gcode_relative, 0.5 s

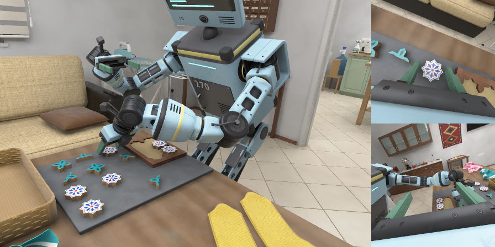R 506 -79 283, -8 99 -7, 100 7 -6, 110. L 636 48 37, 11 -60 -79, -98 -19 1, 64. Base. Camera 975 820 442, -62 -70 -35, -76 65 6

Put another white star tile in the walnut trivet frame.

T2 G91 G1 X-2.1 Y0.4 Z13.8 A0.0 B0.0 C0.5 S52.6
